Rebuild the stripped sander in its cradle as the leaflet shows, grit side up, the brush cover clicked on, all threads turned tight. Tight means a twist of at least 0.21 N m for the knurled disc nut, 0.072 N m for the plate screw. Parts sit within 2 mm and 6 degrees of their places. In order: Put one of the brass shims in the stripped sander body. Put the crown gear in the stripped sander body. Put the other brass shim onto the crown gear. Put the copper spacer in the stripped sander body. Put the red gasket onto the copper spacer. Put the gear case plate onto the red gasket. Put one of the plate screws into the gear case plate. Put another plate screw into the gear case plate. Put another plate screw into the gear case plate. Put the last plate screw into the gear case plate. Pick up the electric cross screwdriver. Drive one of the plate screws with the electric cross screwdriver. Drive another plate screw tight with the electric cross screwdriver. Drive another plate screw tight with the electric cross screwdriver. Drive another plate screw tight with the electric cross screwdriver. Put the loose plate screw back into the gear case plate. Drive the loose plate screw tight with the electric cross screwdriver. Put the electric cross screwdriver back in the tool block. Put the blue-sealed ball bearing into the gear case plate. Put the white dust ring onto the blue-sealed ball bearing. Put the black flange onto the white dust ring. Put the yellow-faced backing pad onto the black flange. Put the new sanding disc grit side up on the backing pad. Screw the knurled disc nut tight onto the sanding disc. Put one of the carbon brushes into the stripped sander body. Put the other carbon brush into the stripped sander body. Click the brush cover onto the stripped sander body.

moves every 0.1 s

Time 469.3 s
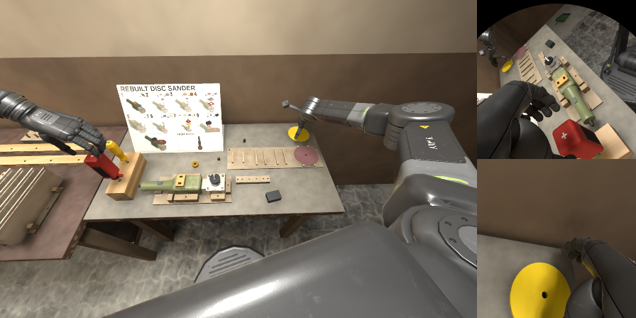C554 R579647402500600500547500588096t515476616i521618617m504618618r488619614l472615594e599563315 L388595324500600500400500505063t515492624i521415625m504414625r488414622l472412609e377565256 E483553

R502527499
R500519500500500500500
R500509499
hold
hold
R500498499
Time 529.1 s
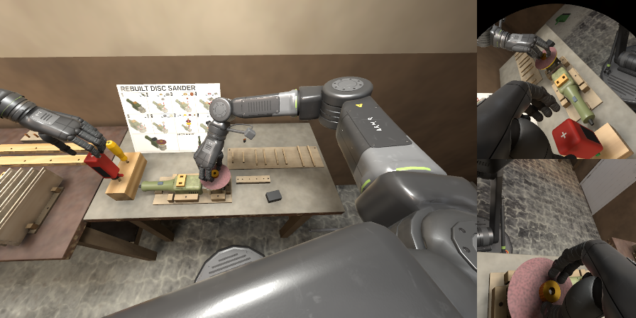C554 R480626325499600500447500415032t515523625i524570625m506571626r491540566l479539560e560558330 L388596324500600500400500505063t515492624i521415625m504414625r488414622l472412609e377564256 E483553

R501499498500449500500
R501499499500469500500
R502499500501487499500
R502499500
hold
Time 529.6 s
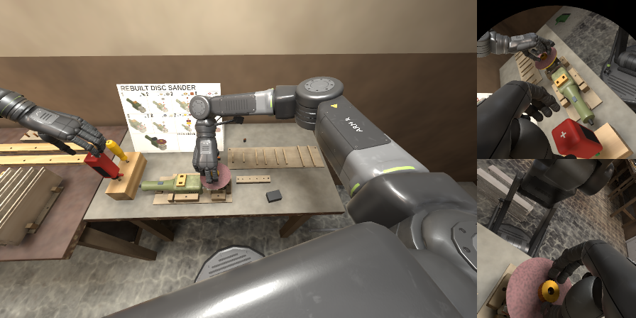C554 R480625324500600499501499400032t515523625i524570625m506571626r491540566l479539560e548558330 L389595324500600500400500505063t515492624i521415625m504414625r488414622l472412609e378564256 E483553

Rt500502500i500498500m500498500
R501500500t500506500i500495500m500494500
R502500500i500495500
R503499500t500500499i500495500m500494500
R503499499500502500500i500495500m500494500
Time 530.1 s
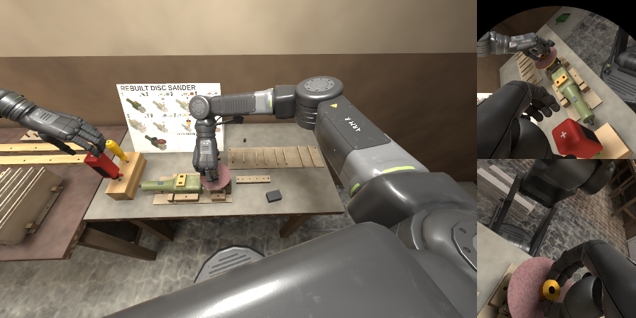C554 R480625325500600500500500400024t514525625i524566626m506565626r491540566l479539560e548558330 L388595324500600500400500505063t515492624i521415625m504414625r488414622l472412609e378564256 E483553

R502499499500517500500t501499500i500494500m500494500
R502500500500538500500t501507499i499498499m500498498e535501500
R502500501500553500500t502517497i499496498m500496497r499500498l500500498
R502499501500558501500t503524494i498493497m500493496r500500497l501500497e551493497
R502499500500558501500t504521494i499491497m500490496r500500497
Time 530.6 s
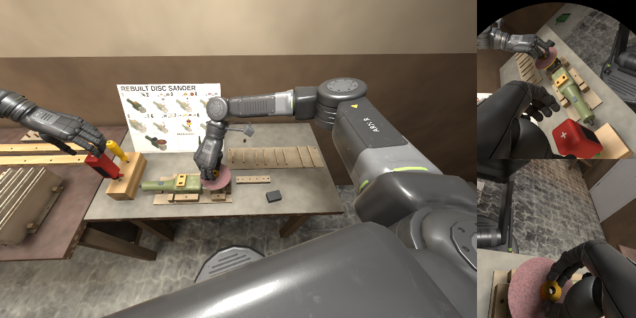C554 R480626325501600500446500416021t514527624i524564625m506564625r490540564l479539558e563558330 L388596324500600500400500505063t515492624i521415625m504414625r488414622l472412609e377565256 E483553

R501499499500557501500i498490497m499489496r500500497l501501497e540480495
R501499498500549501500r500500497e526474496
R501499499500539501500i498489497r500500497l500500498
R501499499500531500500r500500497l500500498e504470499
R501499499500528500500
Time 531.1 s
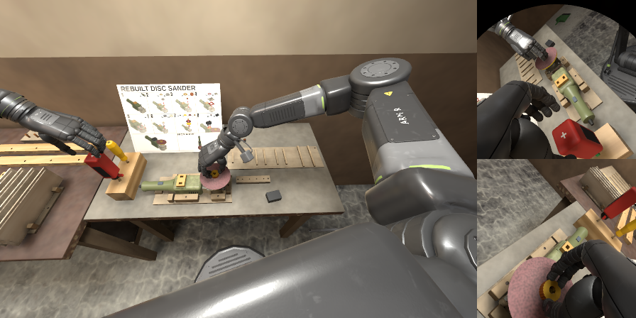C554 R480626325500600500405500470021t515527624i523564625m505563625r490540560l479540555e574547329 L388595324500600500400500505063t515492624i521415625m504414625r488414622l472412609e377565256 E483553

R501499499500527500500t502520494r500501498l500501498e489464500
R502499498500525500500
R501499498499524500500
R501500498500524501500r499501499l500501498
R501499499500525501500
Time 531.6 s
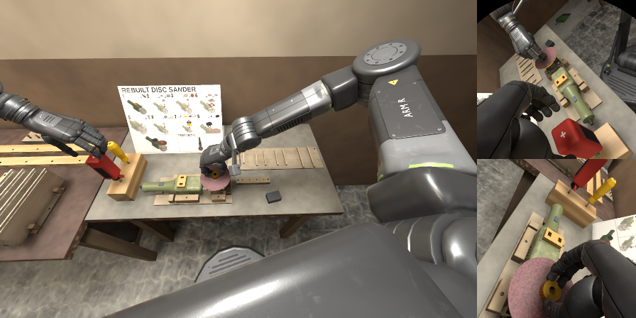C554 R480627325500600500401500515020t514527624i524563625m505563625r490541557l479541552e574542328 L388597324500600500400500505063t515492624i521415625m504414625r488414622l472412609e378565256 E483553

R501500499500533500500e506531500
R501499499500544499500r500501499
R501499499500554500500
R501499499500558500500e469531505
R501499500500558500500
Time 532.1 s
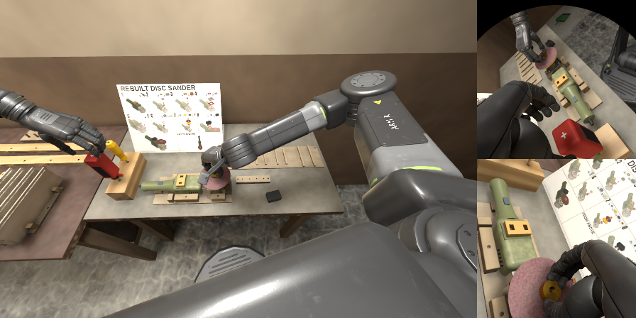C554 R480626325499600499434500575020t514527624i524564626m505563625r490542556l478542551e570556329 L388595324500600500400500505063t515492624i521415625m504414625r488414622l472412609e377564256 E483553

R501499499500559499500e448522504
R501499499500559499500
R501499499500559499500e445517498
R501499499500546499500e457506498
R501499499500525499500
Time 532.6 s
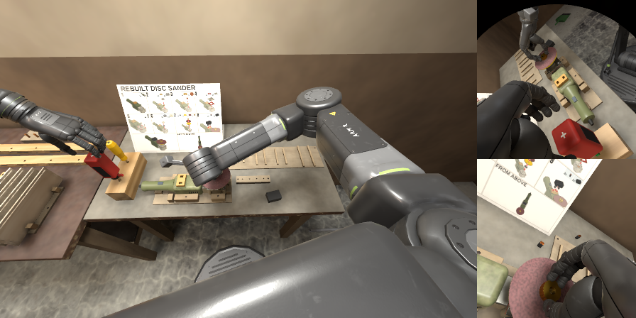C554 R481626325499600500519500598021t513527624i524563625m505563625r490542556l478542551e548564330 L388596324500600500400500505063t515492624i521415625m504414625r488414622l472412609e377564256 E483553

R501499499500508499500
hold
hold
Rt503514496i499493498m500493497r500501500
Rt501504499i500498499m500498499r500501500
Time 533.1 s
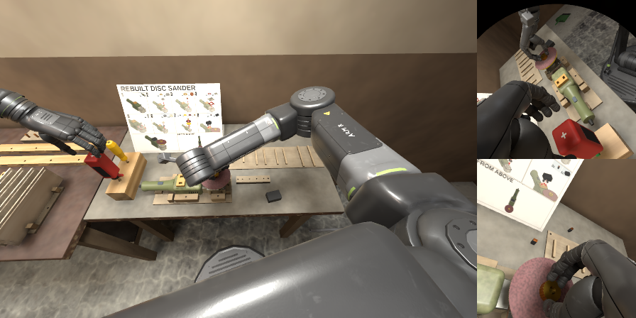C554 R480626325499600500526500597021t513527624i524564625m505563625r490542556l478542551e546564329 L388595324500600500400500505063t515492624i521415625m504414625r488414622l472412609e377564256 E483553

Rt500499500i500501500m500501500r500499500
Rt500499500i500501500m500501500r500499500
Rt500499500i500502500m500502500
Rt500498500i500502500m500502500
Rt500496500i500505500m500506500r500500502l500499501
Rt501497500r500500504l500498503
Rt501500500m501503500r500499503l501498506
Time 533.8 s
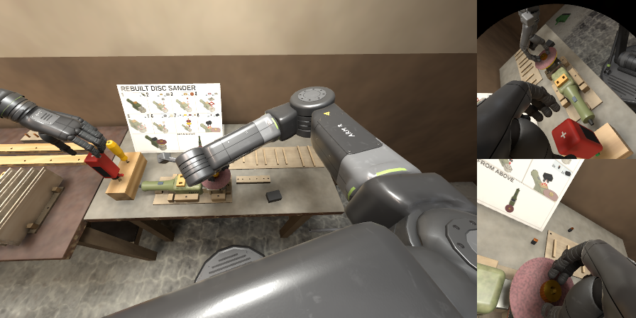C554 R480626325500600500526500597032t513522624i524570626m505570626r490542558l478541552e546564329 L388596324500600500400500505063t515492624i521415625m504414625r488414622l472412609e378565256 E483553

Rt501501500r500499506
R501499500500496500500t501501500
R501499500500477500500r500499504l500500502
R501499500500458500500r500500502l500500502e534480505
R502499499500445500500r500500502
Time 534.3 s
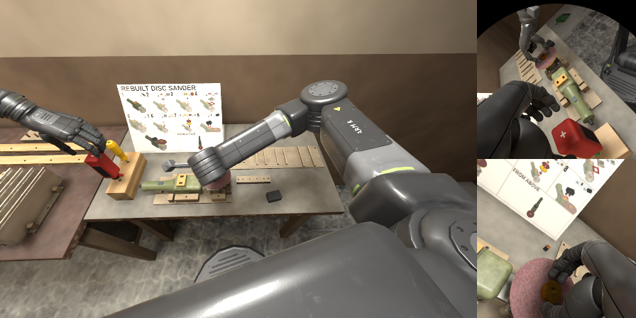C554 R481626325500600500491501600032t515523624i524571626m506570626r490540565l479539558e552560330 L389596324500600500400500505063t515492624i521415625m504414625r488414622l472412609e378564256 E483553

R502498499500443501500l500500502e549475500
R501499499500442501500
R501499499500441501500e544476494
R501499498500441501500
R501498499500445501500e518464496
